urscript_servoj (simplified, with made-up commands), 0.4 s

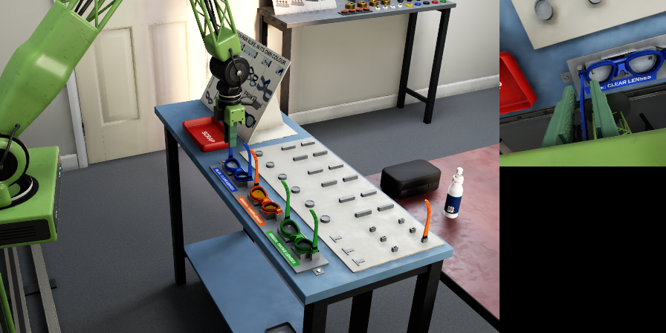R joints -18 38 125 0 17 7, 670 203 929, 0 0 -100, 19 -98 0, 22. Torso joints 699. Base. Camera 355 -1293 1705, 21 85 -49, 97 -24 1
servoj([-0.3202, 0.6602, 2.1768, 0.0070, 0.3029, 0.1274])
rq_move(201)
set_torso([0.699])
set_base([0.000, 0.000, 0.0000])

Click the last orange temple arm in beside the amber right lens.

servoj([-0.3135, 0.5904, 2.1083, 0.0051, 0.4409, 0.1227])
rq_move(189)
set_base([0.000, 0.000, 0.0001])
